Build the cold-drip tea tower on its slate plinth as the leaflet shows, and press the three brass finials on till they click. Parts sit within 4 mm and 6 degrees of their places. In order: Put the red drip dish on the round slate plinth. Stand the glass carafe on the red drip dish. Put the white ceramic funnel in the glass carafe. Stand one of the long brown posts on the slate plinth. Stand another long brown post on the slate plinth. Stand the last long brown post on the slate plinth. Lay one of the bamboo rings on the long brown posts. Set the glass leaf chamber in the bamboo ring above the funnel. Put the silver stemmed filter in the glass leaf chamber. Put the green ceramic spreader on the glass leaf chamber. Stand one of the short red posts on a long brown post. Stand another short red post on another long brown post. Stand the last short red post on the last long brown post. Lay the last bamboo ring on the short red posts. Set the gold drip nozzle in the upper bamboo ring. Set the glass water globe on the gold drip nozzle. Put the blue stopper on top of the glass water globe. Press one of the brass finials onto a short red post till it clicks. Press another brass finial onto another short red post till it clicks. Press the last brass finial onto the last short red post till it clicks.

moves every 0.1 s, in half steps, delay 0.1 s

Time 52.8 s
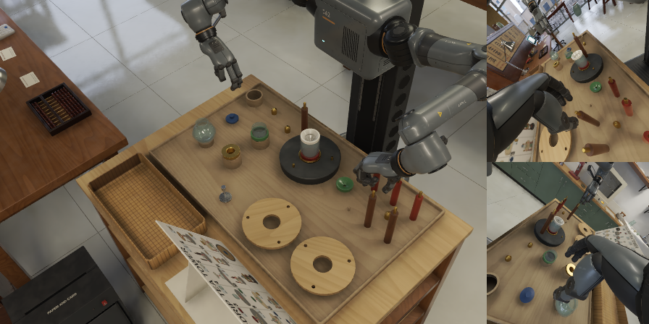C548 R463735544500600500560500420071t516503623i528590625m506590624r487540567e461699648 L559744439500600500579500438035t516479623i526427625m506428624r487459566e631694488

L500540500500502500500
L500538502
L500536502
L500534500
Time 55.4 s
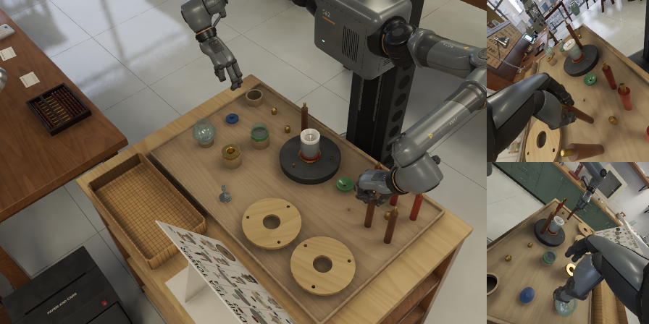C548 R463735544500600500560500420071t516503623i528590625m506590624r487540567e461699648 L559758439500600500578500437011t516468623i525440625m506441624r487459564e630696487

L500466502m500509496
L496466506t502481493i499511496r500500497
L489476515t502480493r500500497
L471480531500496498500
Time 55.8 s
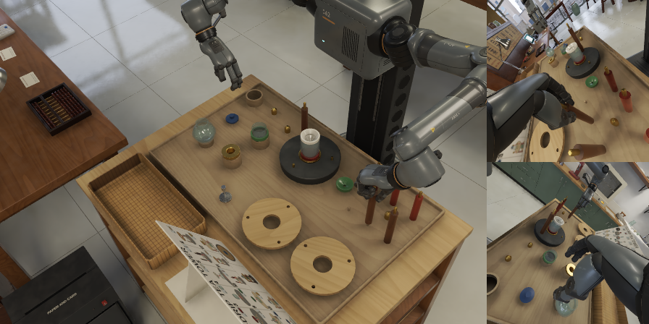C548 R463735544500600500560500420071t516503623i528590625m506590624r487540567e461699648 L558752440500600500578500437011t516468623i525440625m506441624r487459560e631695488

L454478550500492500500t503479493i499512496m500509496r500499497
L439472567500488500500
L433470575500486500500m500510496
L430472577500486500500t503478492i499513495r500499499
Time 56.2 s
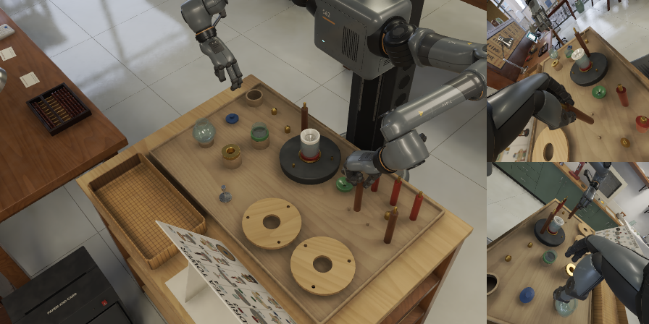C548 R463735544500600500560500420071t516503623i528590625m506590624r487540567e461699648 L548747451501600500582499443011t516468623i525440625m506441624r487458557e633693490

L427476575500486502500t503477491m500511495
L423484576500486502500t503475491i499514495
L423494576502486502500
L423500576502484500500
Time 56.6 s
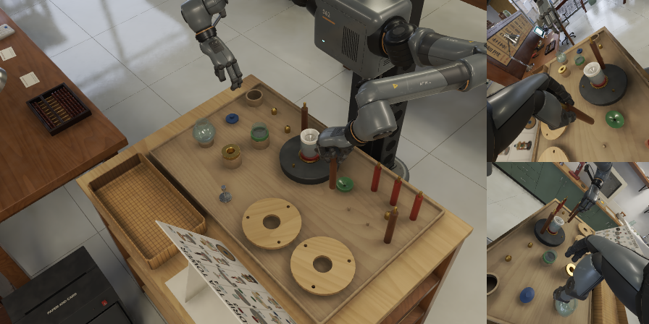C548 R463735544500600500560500420071t516503623i528590625m506590624r487540567e461699648 L533743466501600500587499451010t516468623i525440625m506441624r486457556e632693489

L423502576500486500500
L429504573500490502500
L437506567500494502500e461502480
L454506548e467502484
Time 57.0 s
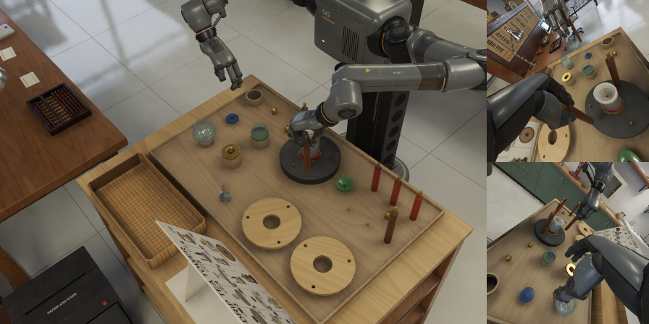C548 R463735544500600500560500420071t516503623i528590625m506590624r487540567e461699648 L515744484501600501592500460010t516468623i525440625m506441624r486457556e623695483

L471506529
L487506515
hold
hold
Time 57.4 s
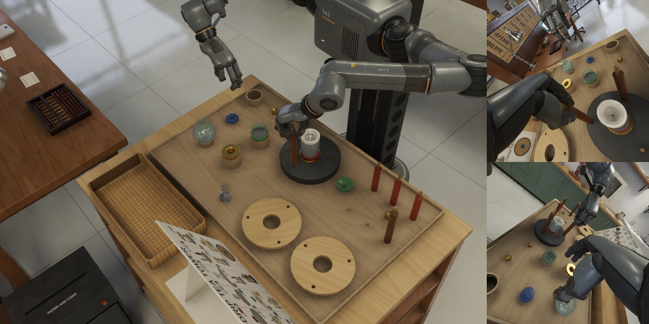C548 R463735544500600500560500420071t516503623i528590625m506590624r487540567e461698648 L510745490501600501592500460010t516468623i525440625m506441624r486457556e619696481

hold
hold
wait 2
L500504502
L498508504
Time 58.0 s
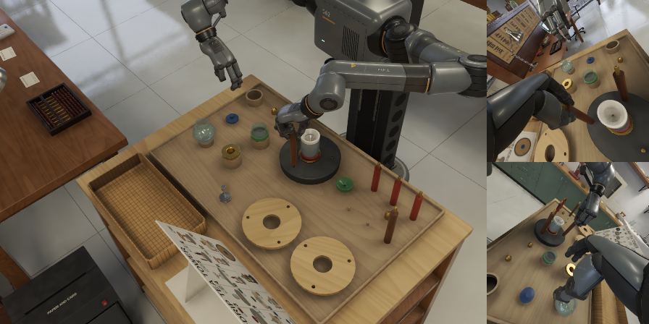C548 R463735544500600500560500420071t516503623i528590625m506590624r487540567e461698648 L510745490500600501592500460010t516468623i525440625m506441624r486457556e620696481

L498506504
hold
L500500500
hold
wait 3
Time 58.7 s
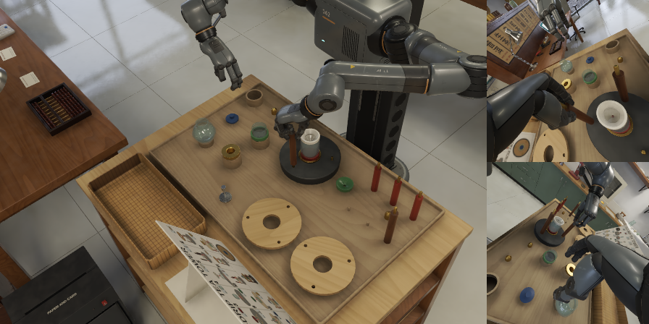C548 R463735544500600500560500420071t516503623i528590625m506590624r487540567e461698648 L509746490500600501592500460010t516468623i525440625m506441624r486457556e619696481

L500504500
L500510500
L500512500
L500512500
L500514500
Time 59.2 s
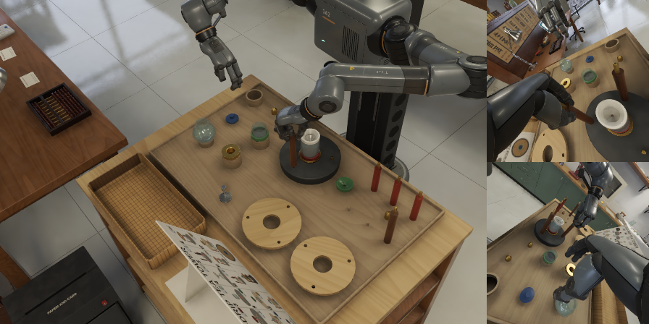C548 R463735544500600500560500420071t516503623i528590625m506590624r487540567e461698648 L509748490500600501592500460010t516468623i525440625m506441624r486457556e619696481

L500514502i499515494
hold
L500502500
hold
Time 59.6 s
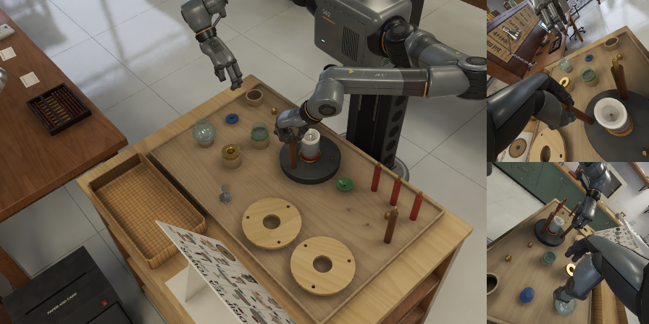C548 R463735544500600500560500420071t516503623i528590625m506590624r487540567e461698648 L509750490500600501592500460010t516468623i525441625m506441624r486457556e619697481

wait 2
Lt501487496i499508497m500506497
Lt500499500i500501500m500501500
Lt500501500i500499500m500499500
Lt500501500i500498500m500498500
Lt500501500i500498500m500497500
Lt500502500i500497500m500497500
Lt501508500i501490500m500490500r500501504
Lt501510500i501489500m500489500r500502506
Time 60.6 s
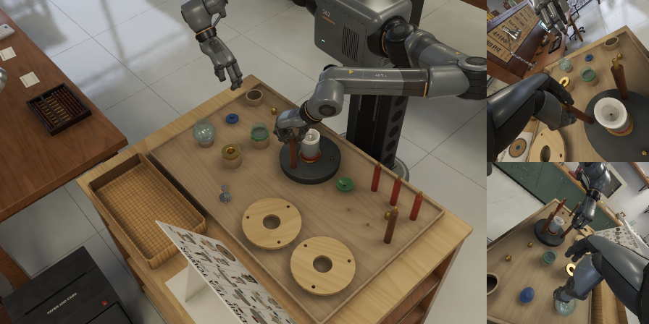C548 R463735544500600500560500420071t516503623i528590625m506590624r487540567e461698648 L509751490500600501592500460018t516472624i525437625m506437625r486457556e619697481

Lt501506500i501492500r500503507
Lr500501506
Lm500499500r500500504
hold
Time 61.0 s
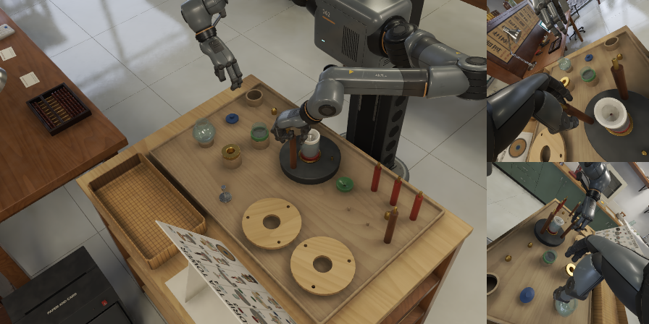C548 R463735544500600500560500420071t516503623i528590625m506590624r487540567e461698648 L509751490500600501592500460035t517479624i526427625m506427625r487460564e619697481

L500486500r500500502
L500464500r500500501
L500448500
L500442500
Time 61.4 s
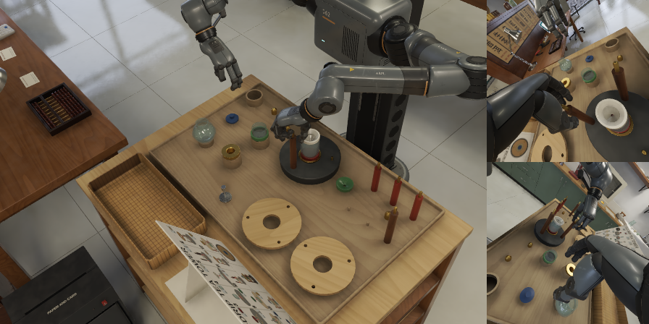C548 R463735544500600500560500420071t516503623i528590625m506590624r487540567e461698648 L509747490500600501592500460035t517479624i526427625m506427625r487460567e619696481

L504446498
L510456490
L521466473
L538472452500502500500
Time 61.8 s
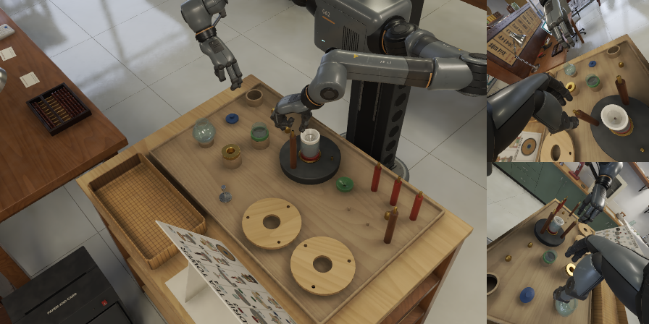C548 R463735544500600500560500420071t516503623i528590625m506590624r487540567e461698648 L511735488500600501592500460035t517479624i526427625m506427625r487460567e621694482

L553476435500506500500
L563482429500510500500
L569490427500514500500
L571500431500514498500
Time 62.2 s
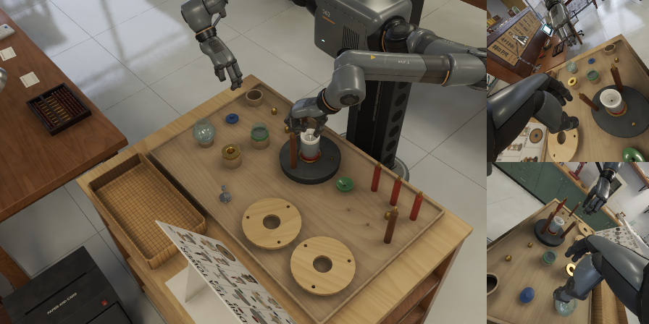C548 R463735544500600500560500420071t516503623i528590625m506590624r487540567e461698648 L521731477500600500590500456035t517479624i526427625m506427625r487460567e626693485

L573510433500514498500
L573518435500514498500
L575522434500512498500
L573522433500512500500
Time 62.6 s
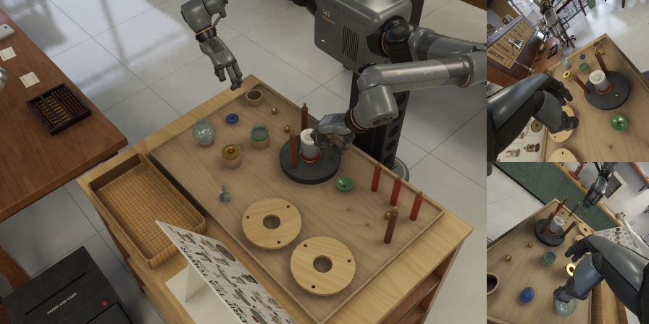C548 R463735544500600500560500420071t516503623i528590625m506590624r487540567e461698648 L537732462500600500585500447035t517479624i526427625m506427625r487460567e632692489

L571518429500512500500
L567518429500512498500
L565518427500510498500
L565516427
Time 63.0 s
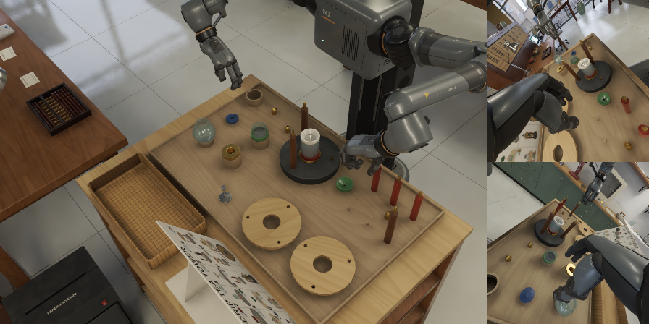C548 R463735544500600500560500420071t516503623i528590625m506590624r487540567e461698648 L554737445500600501579501439035t517479624i526427625m506427625r487460567e632693489

L563514427
L557514433
L548514446
L530512463
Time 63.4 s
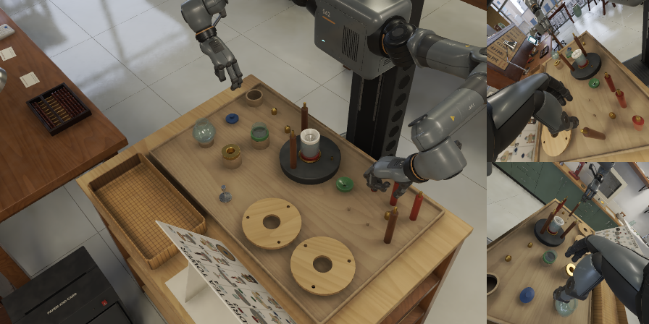C548 R463735544500600500560500420071t516503623i528590625m506590624r487540567e461698648 L566740431500600501579501438035t517479624i526427625m506427625r487460567e629695486

L515508479
L506502494
hold
hold
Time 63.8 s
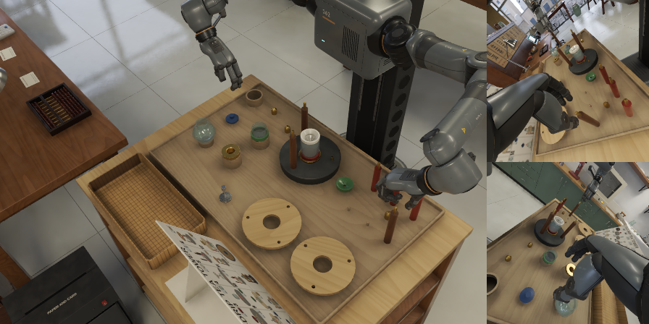C548 R463735544500600500560500420071t516503623i528590625m506590624r487540567e461698648 L571742426500600501579500438035t517479624i526427625m506427625r487460567e627696485

L500500500
hold
hold
L500518500
L498538500
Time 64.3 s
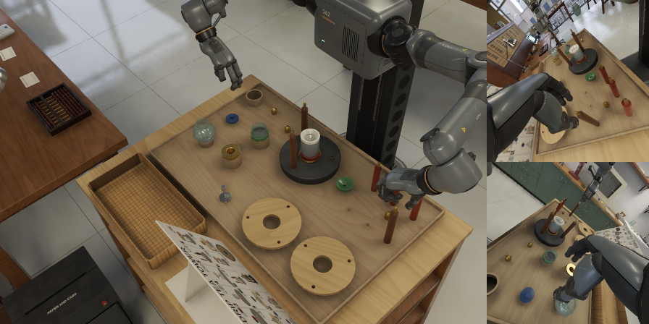C548 R463735544500600500560500420071t516503623i528590625m506590624r487540567e461698648 L571742426500600500579500438035t517479624i526427625m506427625r487460567e627696485

L498544500500502500500
L500542498
L500538500
L500536500
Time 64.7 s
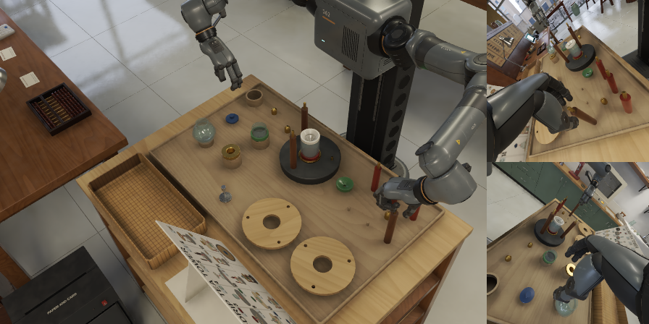C548 R463735544500600500560500420071t516503623i528590625m506590624r487540567e461698648 L570751426500600500578500438035t517479624i526427625m506427625r487460567e627698484

L500534500
L500530500
L500518502
hold
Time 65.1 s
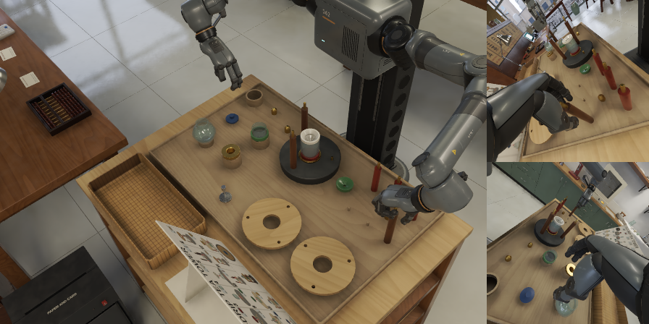C548 R463735544500600500560500420071t516503623i528590625m506590624r487540567e461698648 L570758426501600500578500438035t517479624i526427625m506427625r487460567e627699484

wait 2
L500500500
hold
Lt500497500i500505500m500503500
Lt500494500i499507500m500505500
Lm500505500
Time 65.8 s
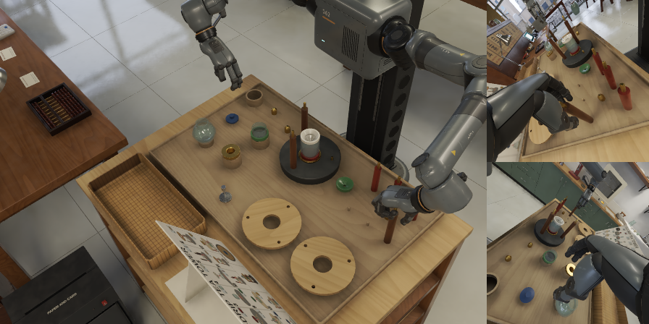C548 R463735544500600500560500420071t516503623i528590625m506590624r487540567e461698648 L570758426500600500578500438034t517479624i526428625m506428625r487460567e627699484

Lt500495500i499507500m500505500
Lt500496500i499507500m500505500
Lt500496500i499507500m500505500
Lt500495500i499507499m500505500
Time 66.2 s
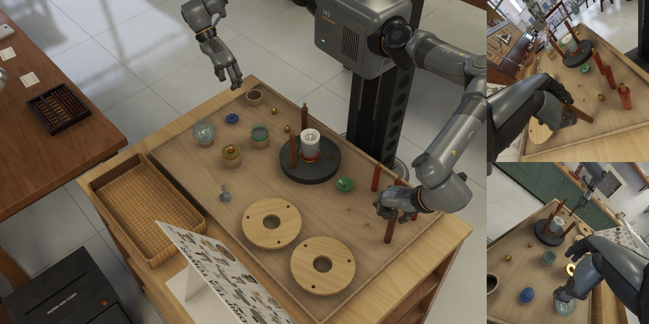C548 R463735544500600500560500420071t516503623i528590625m506590624r487540567e461698648 L570758426500600500578500438020t517472624i525437625m506434625r487460567e627699484

Lt499500500i500503499m500505500
Lm500505500
Lt500500499m500505500
Lt501493498i500503499m500502499
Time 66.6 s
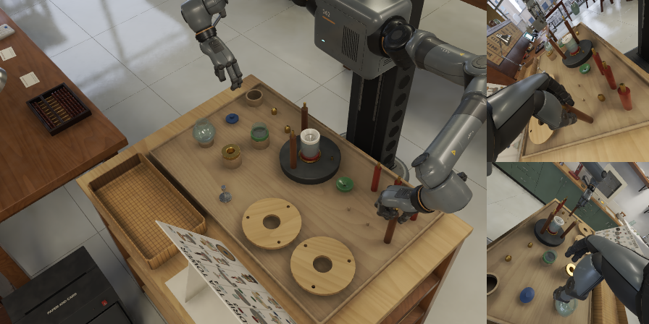C548 R463735544500600500560500420071t516503623i528590625m506590624r487540567e461698648 L570758426500600500578500438015t516472624i525441625m506440625r487460567e627699484

Lt502483495i499507498m500504497r500500498
L500496500t502478494i499510497m500507496r500500497
L500482500
L500468500m500509496r500500497
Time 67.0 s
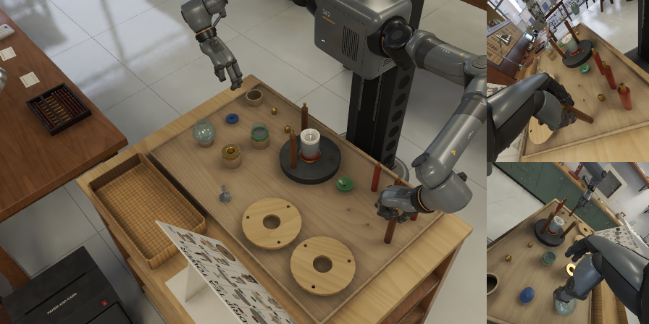C548 R463735544500600500560500420071t516503623i528590625m506590624r487540567e461698648 L570758426500600500578500437011t516469623i525441625m506441624r487460564e627699484

L498468506i499511496r500500497
L497476514
L488482533r500500497
L480482553
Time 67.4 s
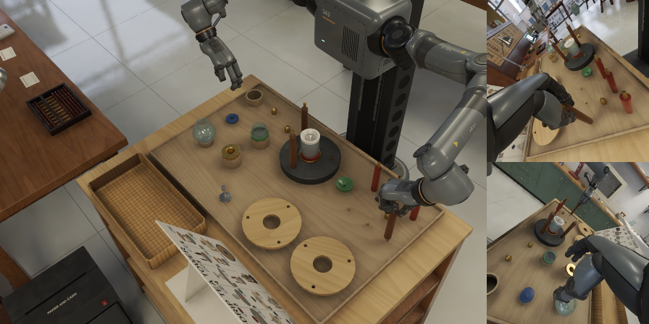C548 R463735544500600500560500420071t516503623i528590625m506590624r487540567e461698648 L570752428500600500578500438011t516469623i525441625m506440624r487460561e629697486

L473482573500504500500
L466480588500508500500t503480493i499512495m500510495r500499498
L462480594500512500500t503479492i499513495r500499498
L462482594502514500500t503476491i499514494m500512494
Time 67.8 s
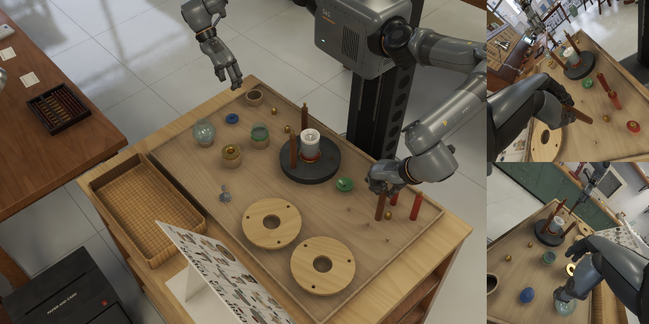C548 R463735544500600500560500420071t516503623i528590625m506590624r487540567e461698648 L563748444501600500576499435011t516469623i525442625m506441624r487459559e636692492

L460482592502514500500t503475490r500499498
L458484592502514500500
L454490592502514502500t504475491r500499499
L454494590502514502500
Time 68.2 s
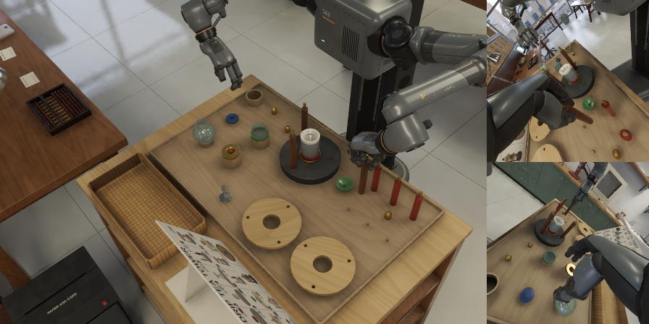C548 R463735544500600500560500420071t516503623i528590625m506590624r487540567e461698648 L555745462501600500569499428010t516468623i525442625m506441624r487458557e638690495

L456496590500514500500
L458498590500514500500
L462500586
L468500578502504502500
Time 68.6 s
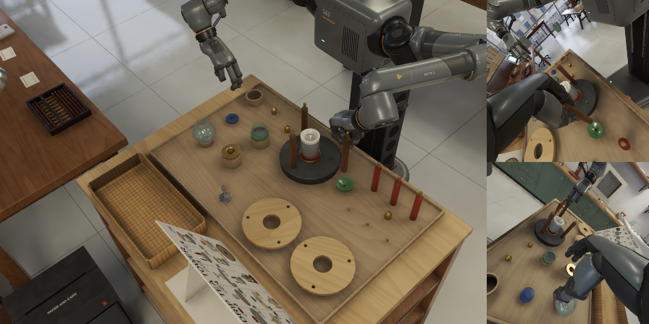C548 R463735544500600500560500420071t516503623i528590625m506590624r487540567e461698648 L545744482501600500561499421010t516468623i525442625m506441624r486458556e637690494

L477504557
L486506535
L495504514500500500500
hold
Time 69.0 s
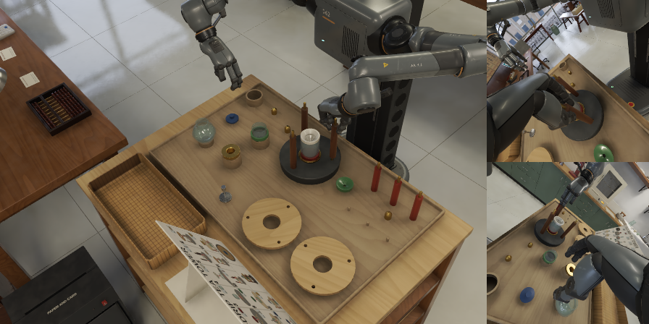C548 R463735544500600500560500420071t516503623i528590625m506590624r487540567e461698648 L540745494501600501560500420010t516468623i525442625m506441624r486458556e636690493

hold
hold
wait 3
L500504504
L502510506
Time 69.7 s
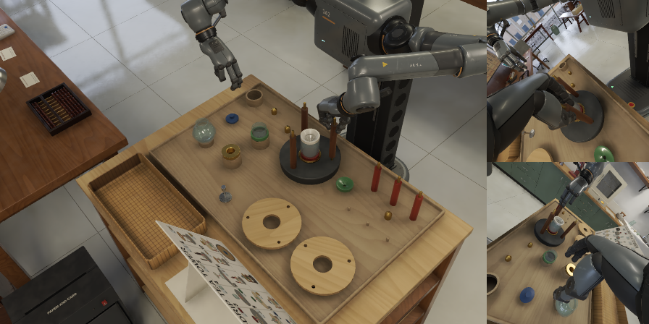C548 R463735544500600500560500420071t516503623i528590625m506590624r487540567e461698648 L540745495501600501560500420010t516468623i525442625m506441624r486458556e636690493

L502508504
hold
hold
hold
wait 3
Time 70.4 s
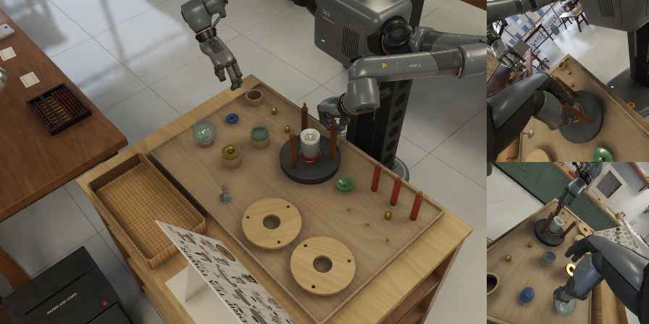C548 R463735544500600500560500420071t516503623i528590625m506590624r487540567e461698648 L540746495501600501560500420010t516468623i525442625m506441624r486458556e636690494

L500504500
L500510500
L500514500
L500514500
L500514500
